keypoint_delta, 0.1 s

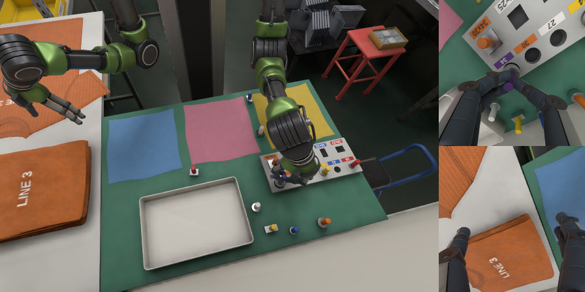R -503 559 395, 0 100 0, 99 0 -12, 126, tips 0 -75 146, 12 74 147, -12 74 147. L 201 630 219, -5 100 3, 87 5 -49, 2, tips 0 10 144, 12 -9 145, -12 -10 146. Base. Camera 707, 0 89 46, 100 0 0

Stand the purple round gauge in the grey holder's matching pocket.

R500500500500500500500500500 L503503497491499507499499502t500489495i500510495m500511495 B500500500
